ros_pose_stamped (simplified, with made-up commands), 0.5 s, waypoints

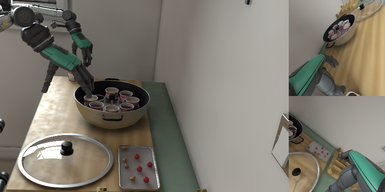R 465 -384 322, 0 0 -100, 100 0 0, 96, tips 15 -12 123, 21 106 124, 4 106 125, -13 107 122, -28 104 102. L 454 355 131, 0 0 -100, -68 73 0, 64, tips 15 -7 125, 24 -86 125, 7 -86 125, -10 -40 66, -21 -39 59. Base. Camera 557 -1308 744, 12 90 -42, 99 -9 9
right_pose: {position: {x: 0.4653, y: -0.3836, z: 0.3222}, orientation: {x: -0.707, y: -0.707, z: 0.000, w: 0.000}}
right_gripper: {position: 0.0960}
right_thumb: {thumb_x: 0.0150, thumb_y: -0.0120, thumb_z: 0.1231}
right_index: {index_x: 0.0211, index_y: 0.1056, index_z: 0.1242}
right_middle: {middle_x: 0.0040, middle_y: 0.1063, middle_z: 0.1253}
right_ring: {ring_x: -0.0125, ring_y: 0.1067, ring_z: 0.1216}
right_little: {little_x: -0.0281, little_y: 0.1044, little_z: 0.1022}
left_pose: {position: {x: 0.4538, y: 0.3550, z: 0.1313}, orientation: {x: -0.367, y: 0.930, z: 0.000, w: 0.002}}
left_gripper: {position: 0.0639}
left_thumb: {thumb_x: 0.0152, thumb_y: -0.0073, thumb_z: 0.1246}
left_index: {index_x: 0.0241, index_y: -0.0864, index_z: 0.1254}
left_middle: {middle_x: 0.0067, middle_y: -0.0859, middle_z: 0.1252}
left_ring: {ring_x: -0.0096, ring_y: -0.0401, ring_z: 0.0660}
left_little: {little_x: -0.0212, little_y: -0.0394, little_z: 0.0591}
base: {forward: 0.0000, left: 0.0000, turn_left: 0.000}

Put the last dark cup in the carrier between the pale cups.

right_pose: {position: {x: 0.4654, y: -0.3837, z: 0.3221}, orientation: {x: -0.707, y: -0.707, z: 0.000, w: 0.000}}
left_pose: {position: {x: 0.4144, y: 0.4166, z: 0.1096}, orientation: {x: -0.419, y: 0.908, z: -0.002, w: -0.002}}
left_gripper: {position: 0.0642}
left_thumb: {thumb_x: 0.0153, thumb_y: -0.0078, thumb_z: 0.1245}
left_index: {index_x: 0.0240, index_y: -0.0866, index_z: 0.1254}
left_middle: {middle_x: 0.0066, middle_y: -0.0861, middle_z: 0.1252}
left_ring: {ring_x: -0.0097, ring_y: -0.0400, ring_z: 0.0656}
left_little: {little_x: -0.0209, little_y: -0.0394, little_z: 0.0590}
